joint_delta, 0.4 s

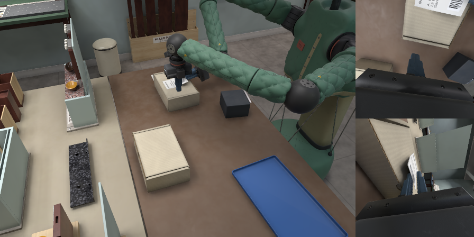R joints 115 27 -126 121 16 -75 29, 819 -29 98, 97 5 -25, 25 1 97, 12. L joints 97 31 -86 82 95 -98 -35, 893 122 145, 0 0 -100, -100 -4 0, 0. Torso joints 454. Base. Camera 1163 1108 845, -19 -73 -65, -96 28 -2

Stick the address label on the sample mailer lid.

R510503499531505479507500 L500500500499500500500501 B500500500
